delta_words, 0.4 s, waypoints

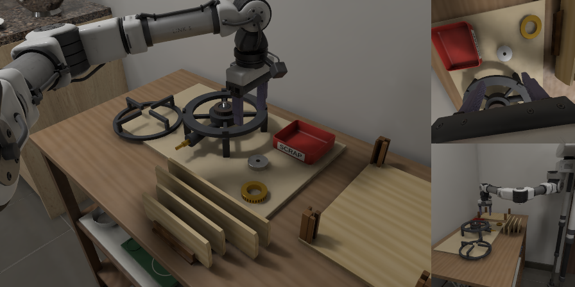R 58 426 702, 0 100 0, -67 0 -75, 74. Base. Camera 1329, -3 59 81, 100 5 0

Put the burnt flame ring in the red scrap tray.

R left 59 down 9 away 113 tipaway 0 B500500500
